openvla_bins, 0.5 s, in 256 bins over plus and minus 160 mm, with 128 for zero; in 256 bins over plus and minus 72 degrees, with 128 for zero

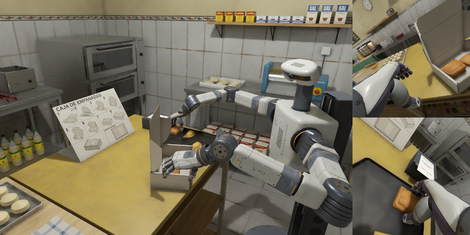R -3 75 1577, 0 93 38, -84 -21 50, 62, tips 15 8 125, 21 86 125, 4 86 125, -13 85 122, -27 82 109. L 11 202 889, -20 79 58, 94 33 -12, 70, tips 15 -4 124, 21 -90 125, 4 -89 125, -12 -90 122, -27 -89 109. Base. Camera 1568, 1 -93 -38

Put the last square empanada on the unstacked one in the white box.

129 87 108 128 128 128 126 128 128 128 129 127 128 128 128 128 128 128 128 128 128 128 128 128 128 128 128 128 187 128 128 128 128 128 128 128 128 128 128 128 128 128 128 128 128 128 128
